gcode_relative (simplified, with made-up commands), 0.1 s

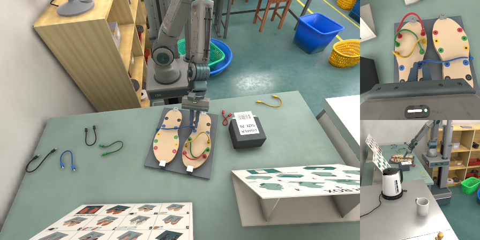R 469 108 873, 54 -16 -82, -30 -95 -1, 10. Camera 884 64 1516, -57 -2 -82, 8 99 -8

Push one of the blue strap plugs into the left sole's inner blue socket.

G91 G1 X-0.3 Y2.0 Z-0.9 A0.0 B0.0 C0.0 S0.2
